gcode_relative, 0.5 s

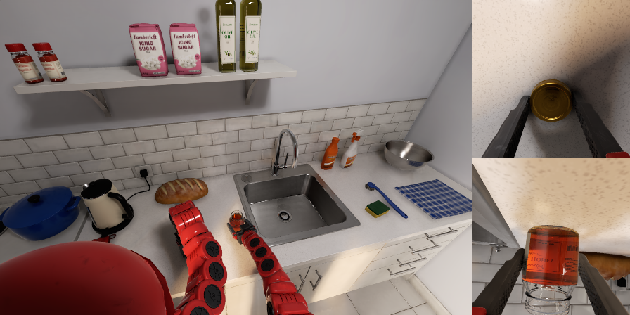R 642 345 949, 52 73 -45, -81 58 0, 69. L 439 452 923, 0 0 -100, -94 34 0, 57. Camera 159 48 1736, 69 43 -59, 53 -85 0

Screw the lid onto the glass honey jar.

T1 G91 G1 X0.1 Y-0.2 Z0.0 A0.0 B0.0 C0.0 S57.0
T2 G91 G1 X24.8 Y-6.2 Z43.4 A2.2 B-1.1 C10.3 S45.6
